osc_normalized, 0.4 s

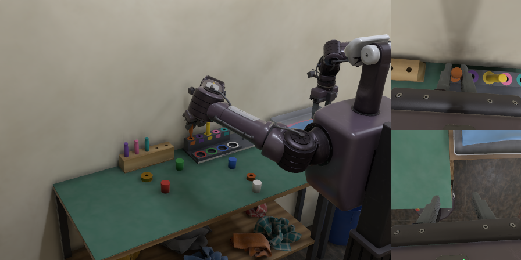R 469 -250 192, 0 0 -100, 12 -99 0, 60. L 715 212 119, 57 3 -82, 5 -100 0, 16. Base. Camera -765 1017 1038, 76 -43 -49, -47 -88 4

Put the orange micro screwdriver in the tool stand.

[0.000, 0.000, 0.000, 0.000, 0.000, 0.000, -0.08, 0.000, 0.002, -0.066, 0.000, 0.000, 0.000, 1.00, 0.000, 0.000, 0.000]
